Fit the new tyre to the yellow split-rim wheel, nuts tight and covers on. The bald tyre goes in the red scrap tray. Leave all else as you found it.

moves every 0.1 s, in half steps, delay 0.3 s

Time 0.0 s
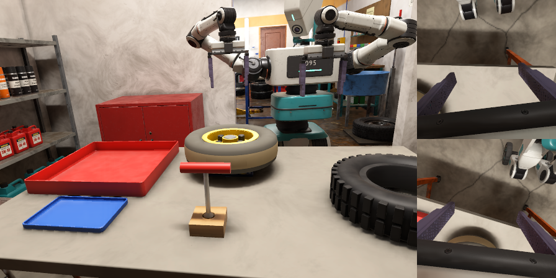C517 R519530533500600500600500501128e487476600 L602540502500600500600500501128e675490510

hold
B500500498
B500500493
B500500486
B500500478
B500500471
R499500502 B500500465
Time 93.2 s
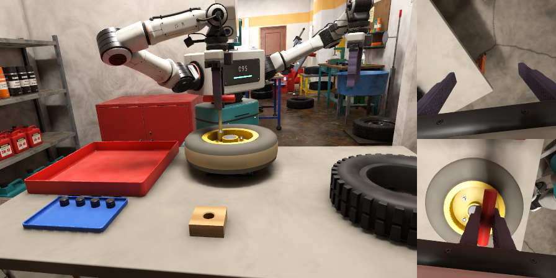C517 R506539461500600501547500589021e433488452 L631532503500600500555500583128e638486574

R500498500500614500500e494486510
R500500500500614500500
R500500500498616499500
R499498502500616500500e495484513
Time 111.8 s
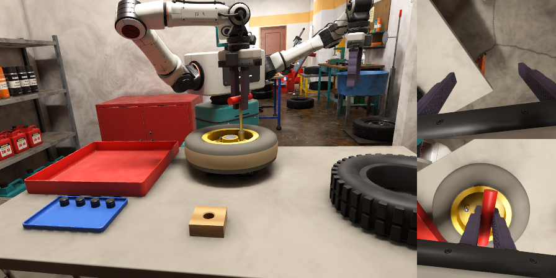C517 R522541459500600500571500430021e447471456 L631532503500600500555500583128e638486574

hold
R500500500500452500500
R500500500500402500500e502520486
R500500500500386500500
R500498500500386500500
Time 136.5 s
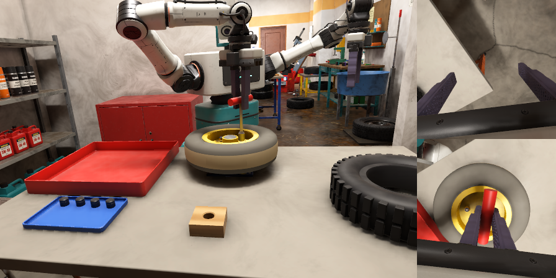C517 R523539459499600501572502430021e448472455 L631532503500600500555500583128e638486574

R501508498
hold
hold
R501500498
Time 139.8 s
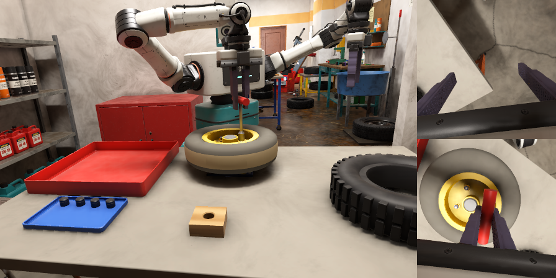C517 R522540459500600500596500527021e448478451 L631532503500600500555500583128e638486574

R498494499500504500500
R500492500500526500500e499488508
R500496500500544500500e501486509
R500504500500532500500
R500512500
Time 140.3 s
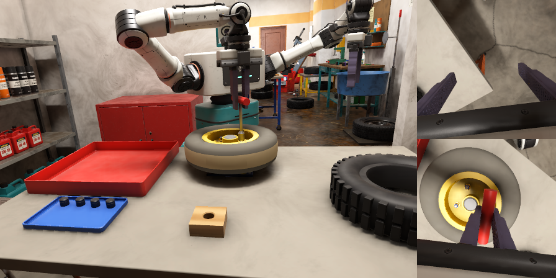C517 R522539459500600500597500524021e448477451 L631532502500600500555500583128e638486574

hold
hold
R500500500
R500494500500504500500
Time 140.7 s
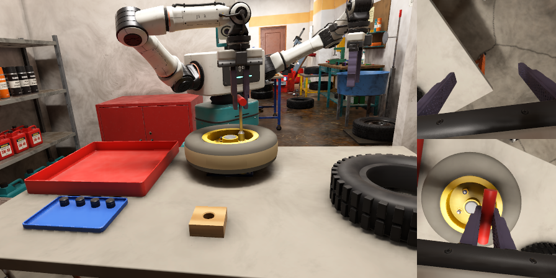C517 R522540459500600500600500505021e448477452 L631532503500600500555500583128e638486574

R500492500500522500500
R500494500500538500500
R500504500500528500500
R500510500
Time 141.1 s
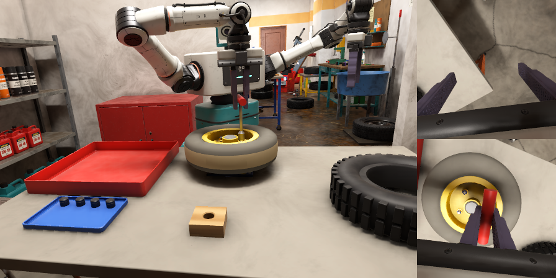C517 R522539459500600500600500497021e448476452 L631532503500600500555500583128e638486574

R500510500
hold
hold
R500500500
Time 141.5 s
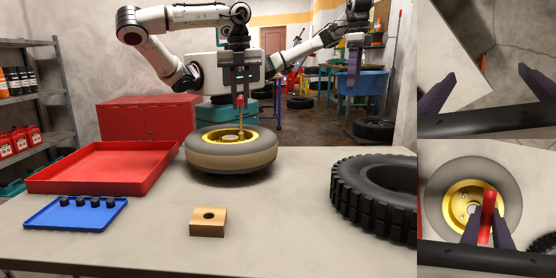C517 R522540459500600500599500485021e448476452 L631532503500600500555500583128e638486574

R500494500500502500500
R500492500500520500500e498486510
R500494500500536500500
R499504502500528500500
R499510502
R500508500
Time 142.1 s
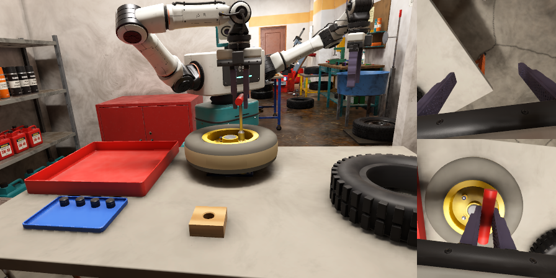C517 R522539459500600500596500471021e448474453 L631532503500600500555500583128e638486574

R500506500
hold
hold
R500500500
R500494500500502500500
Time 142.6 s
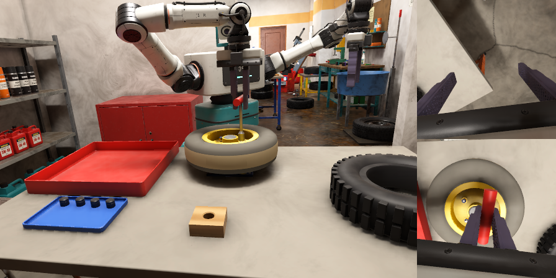C517 R522540459500600500594500466021e448474453 L631532503500600500555500583128e638486574

R500492500500522500500
R499494502500538500500
R500504500500528500500
R500510500
R500510500
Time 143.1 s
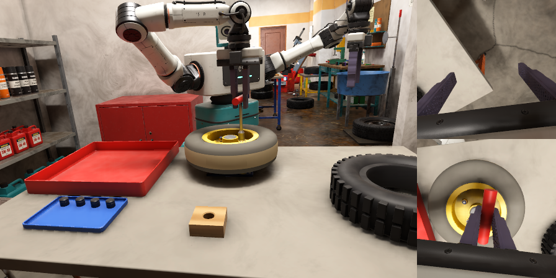C517 R522539459500600500588500452021e447473454 L631532503500600500555500583128e638486574

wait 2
R500498500
R500490500
R500474500
R499464502
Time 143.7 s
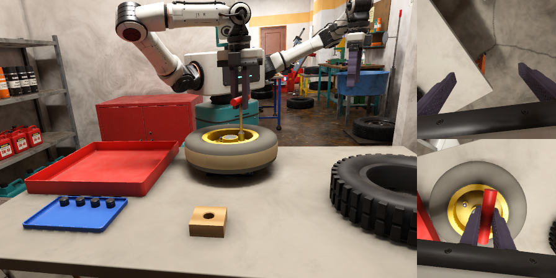C517 R522540459500600500586500449021e448473454 L631532503500600500555500583128e638486574

R499466502
R500474500e501486509
R500486500
R500496500
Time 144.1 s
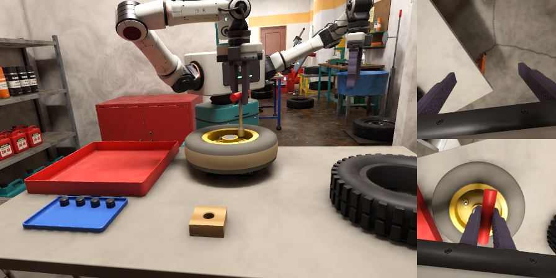C517 R522535459500600501586500449021e447472455 L631532503500600500555500583128e638486574

hold
hold
R500510500500496500500
R500520500500490500500
R500524500500488500500
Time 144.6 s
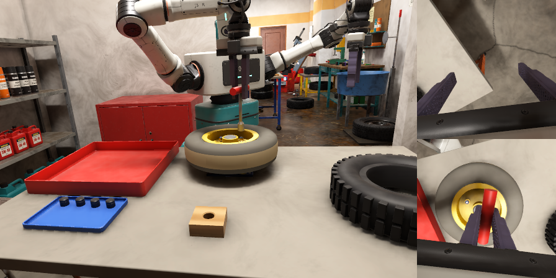C517 R522532459500600500586501449021e448471456 L631532503500600500555500583128e638486574

R500524500500490500500
R500522500
R500518500
R500510500
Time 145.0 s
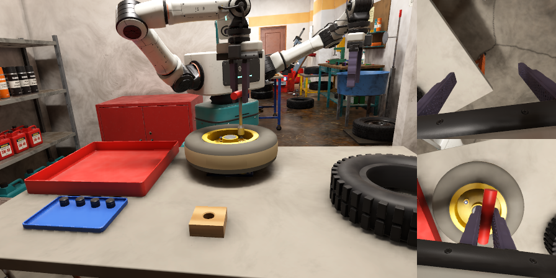C517 R522536459500600500589501454021e448472455 L631532503500600500555500583128e638486574

hold
hold
hold
R500498500500450500500
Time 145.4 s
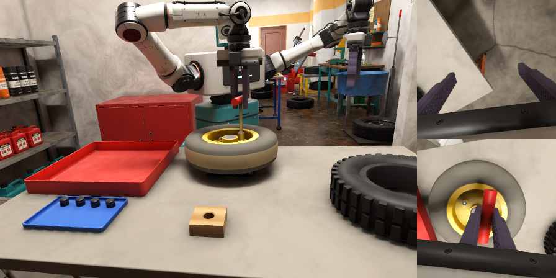C517 R522540459500600500590500456021e448474454 L631532503500600500555500583128e638486574

R500498500500400500500e501518487
R498500499500384500500
R498500499500384500500e503522486
R500500500500384500500
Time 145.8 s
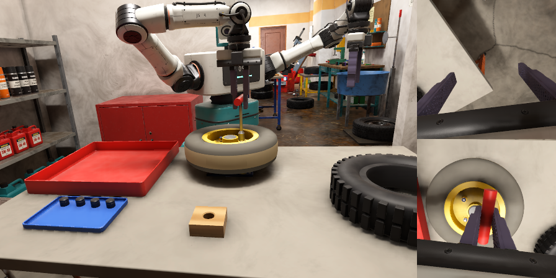C517 R522540459500600500600500492021e448476452 L631532503500600500555500583128e638486574

R500500500499384502500e505518487
R501500498499384502500
R501498498500384500500e505518489
R500500500500384500500
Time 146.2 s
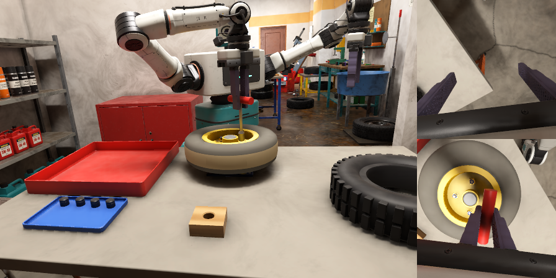C517 R522540459500600500568500573021e448481449 L631532503500600500555500583128e638486574

R500500500500384500500e504516491
R500500500500384500500
R500500500500384500500
R500500500500384500500e505514493
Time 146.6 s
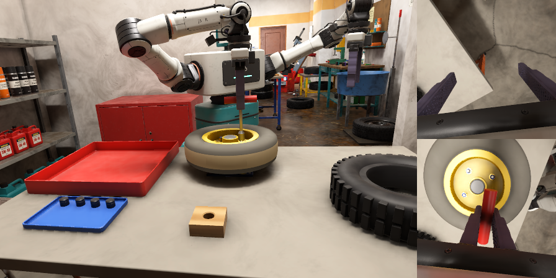C517 R522540459500600500485500599021e449485446 L631532503500600500555500583128e638486574

R500498500500384500500
R500498500498384499500
R500500500500384500500e506516491
R500500500500384500500
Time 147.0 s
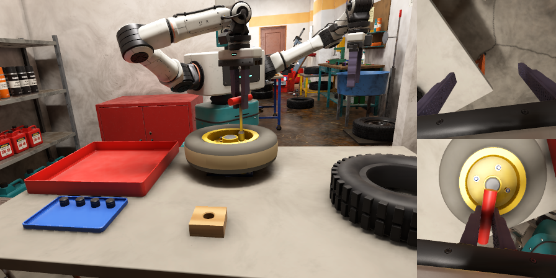C517 R522540459500600500420500560021e450488445 L631532503500600500555500583128e638486574

R500500500500384500500
R500500500500384500500e507514494
R499500502500384500500
R499500502500384500500
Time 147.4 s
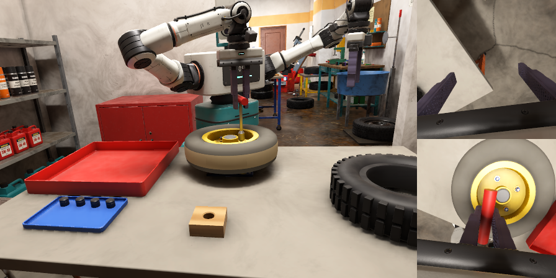C517 R522540459500600500407500464021e452493442 L631532503500600500555500583128e638486574

R500500500500392500500e507514494
R500500500500432500500
hold
hold
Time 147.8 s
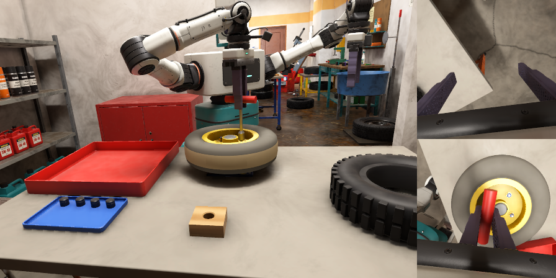C517 R522540459500600500458500409021e453496441 L631532503500600500555500583128e638486574

R500500500500500500500
hold
R500496500500502500500
R500482500500516500500
R500468500500536500500e501472509
R498464499500568500500e491456518
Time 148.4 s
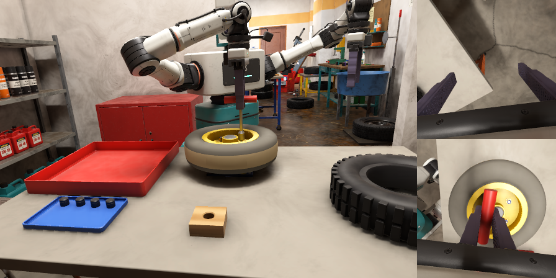C517 R522540459500600500477500403021e454497441 L631532503500600500555500583128e638486574

R494468498500598500500e486460518
R490478494500610500500e481474514
R485488489500612500500e479482513
R484494487500612500500e476488512
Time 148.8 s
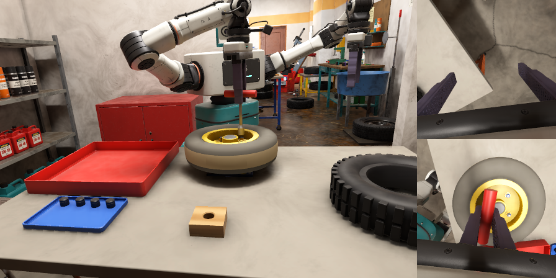C517 R522533459500600500441500419021e452489444 L631532503500600500555500583128e638486574

R482496486500614500500e476490512
R480498485500614500500e476492512
R480498485499612502500e478492512
R481498488499612502500e479490513
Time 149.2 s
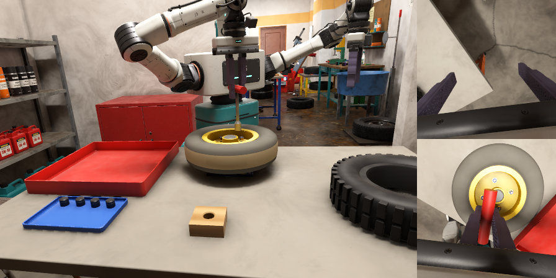C517 R519531456501600500400501493021e447486447 L631532503500600500555500583128e638486574

R483498489500614500500e482492512
R483500489500614500500e480494511
R482500486500614500500e480494511
R482498486500614500500e482494512
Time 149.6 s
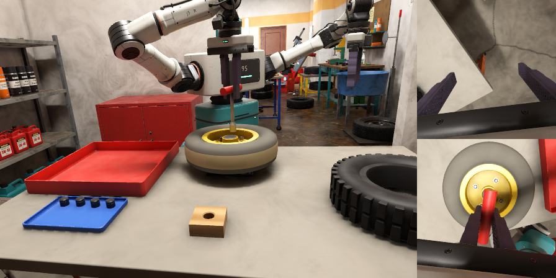C517 R514531453500600500431500572021e442485449 L631532503500600500555500583128e638486574

R481498488499612502500e480496511
R481498488499612502500e485496511
R482498486500614500500e482496512
R482500486500614500500e482496512
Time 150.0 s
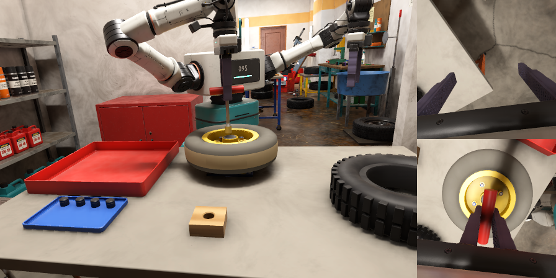C517 R510531450500600500512500599021e438484452 L631532503500600500555500583128e638486574

R483502489500614500500e485496511
R485504489500614500500e485498511
R487508490500612500500e486502507
R489516491500612500500e488508504
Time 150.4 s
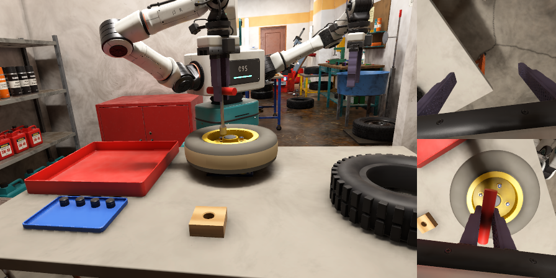C517 R507531448500600500577500563021e435483454 L631532503500600500555500583128e638486574

R491522494500610500500e488508504
R496526498500588500500e490506503
R500526500500560500500e493504501
R500524500500530500500
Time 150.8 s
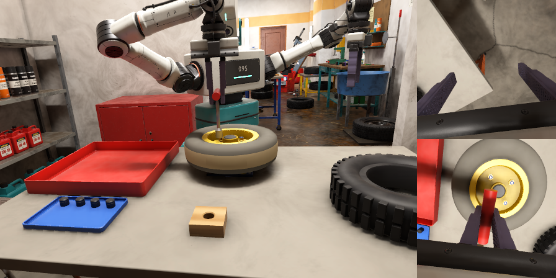C517 R503534445500600501596500471021e431484456 L631532503500600500555500583128e638486574

R500520500
R500510500500502500500
hold
hold
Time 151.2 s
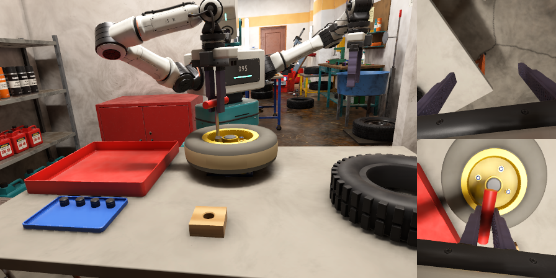C517 R503539445500600501578500438021e430485456 L631532503500600500555500583128e638486574

R500498500500450500500
R498498499500400500500
R498500499500384500500e500510496
R498498499498384499500
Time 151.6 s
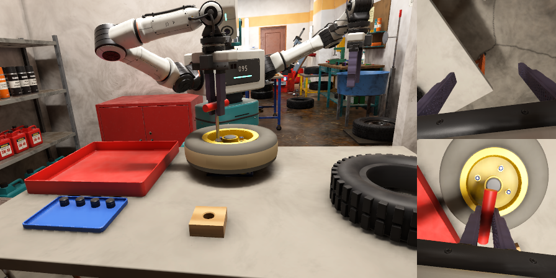C517 R503541445500600501577501437021e430486456 L631532503500600500555500583128e638486574

R500498500498384499500
R501500498499384502500e505506493
R501500498499384502500
R501500498497384501500
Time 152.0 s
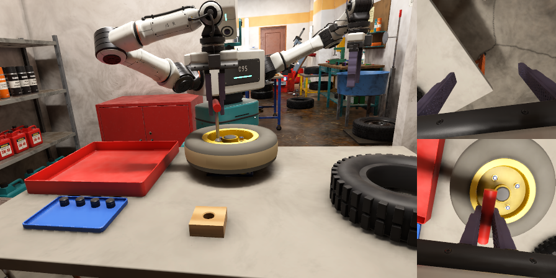C517 R503541445500600500597500525021e430489454 L631532503500600500555500583128e638486574

R500500500498384499500e499506497
R499500497498384499500
R501500498498384499500
R501498498498384499500e502508496
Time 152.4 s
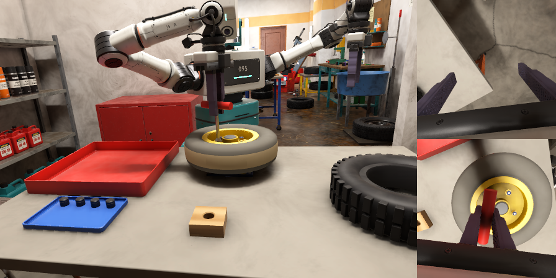C517 R503540445500600500551500586021e431491453 L631532503500600500555500583128e638486574

R501498498498382499500
R500498500498382499500
R500498500498384499500e503506497
R503498499498384499500
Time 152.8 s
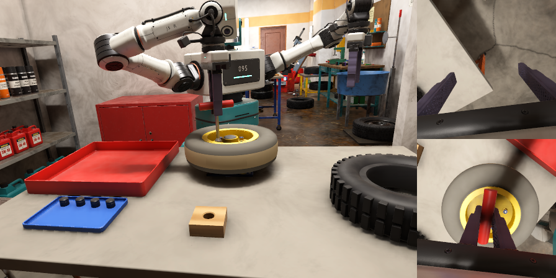C517 R503540445500600500454500589021e431493451 L631532503500600500555500583128e638486574

R502498501498384499500
R500500500498384499500e501504498
R500500500498384499500
R500500500500384500500
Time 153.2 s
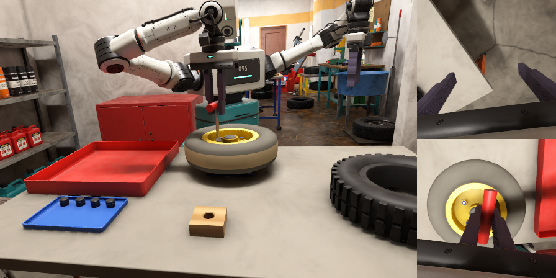C517 R503540445500600500402500519021e432495450 L631532503500600500555500583128e638486574

R500500500500384500500e503506497
R500498500500392500500
R500492500500432500500
R500486500500486500500
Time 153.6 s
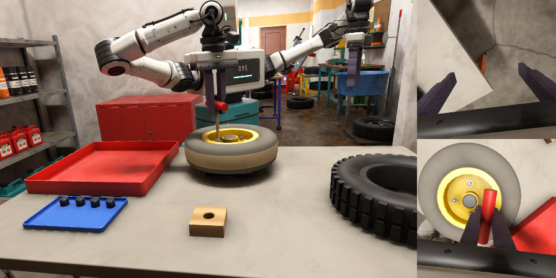C517 R503540445500600500417500444021e432496450 L631532503500600500555500583128e638486574

R500488500498546499500
R500496500498594499500e498488506
R500500500500612500500
R500498500500614500500
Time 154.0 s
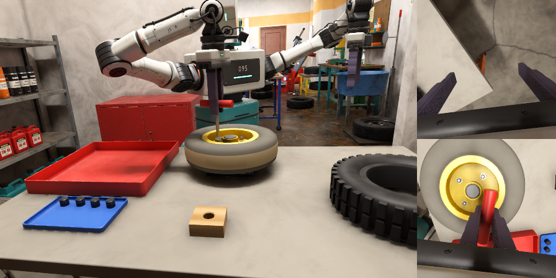C517 R503539445500600500449500414021e433496449 L631532503500600500555500583128e638486574

R501498498500614500500e498490506
R501500498500614500500
R500498500500616500500
R500498500500616500500e496490505
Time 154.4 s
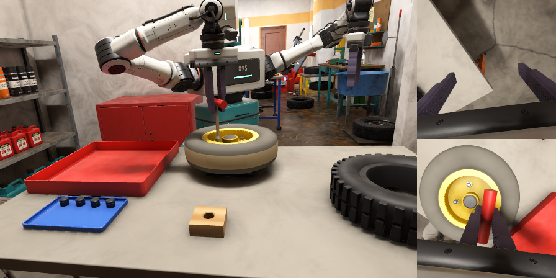C517 R503538445500600500402500481021e432494451 L631532503500600500555500583128e638486574

R500500500500614500500
R499500502500614500500e495488507
R499498502500616500500
R498498499500616500500
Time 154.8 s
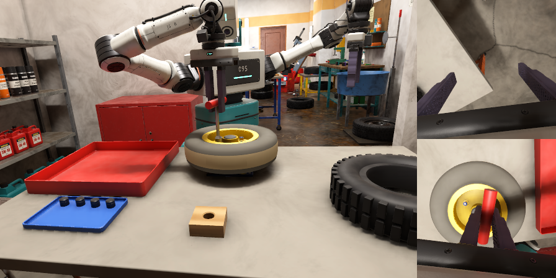C517 R503538445500600500424500565021e432492451 L631532503500600500555500583128e638486574

R498498499500614500500e498490506
R500498500500614500500
R500498500500616500500
R500500500500616500500e497488507
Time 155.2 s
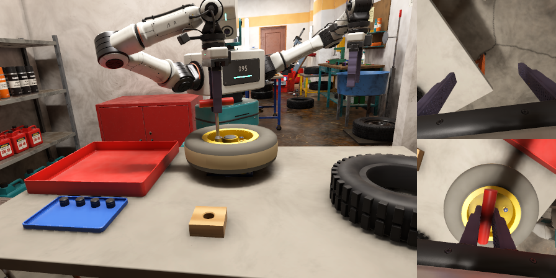C517 R503539445500600500491500600021e431491452 L631532503500600500555500583128e638486574

R500500500501616498500
R499498502501614498500
R499498502500614500500e499486508
R502500501500616500500
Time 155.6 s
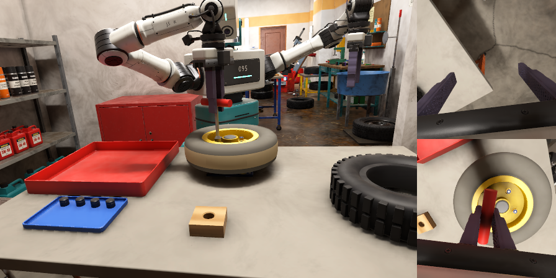C517 R503539445499600500579501561021e431488454 L631532503500600500555500583128e638486574

R502498501500616500500
R499498502500614500500e499486508
R500500500500614500500
R502500501500608500500e498502499
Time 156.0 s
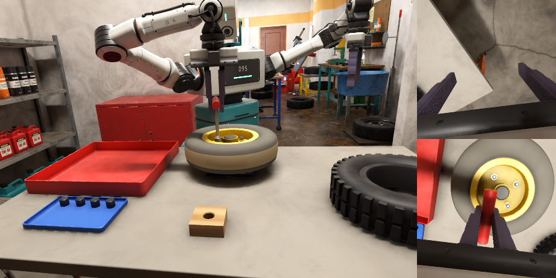C517 R503539445500600500597500477021e430486455 L631532503500600500555500583128e638486574

R500506500500566500500
R500512500500522500500
R500508500
hold
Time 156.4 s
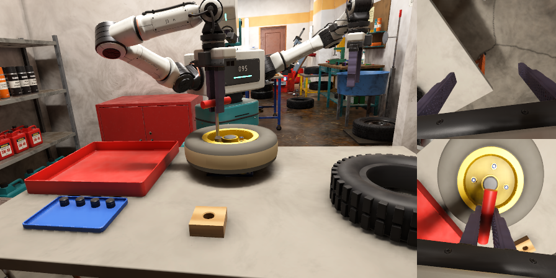C517 R503539445500600500551501414021e430485456 L631532503500600500555500583128e638486574

hold
R500498500500452500500
R498498499500402500500
R498500499500386500500e500510496
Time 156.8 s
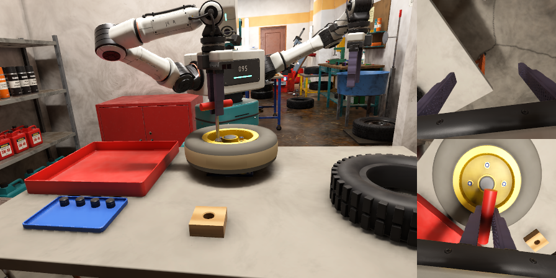C517 R503540445500600501547501412021e430485456 L631532503500600500555500583128e638486574

R498500499500384500500
R500500500500384500500
R498500499500384500500e502508494
R500500500500382500500
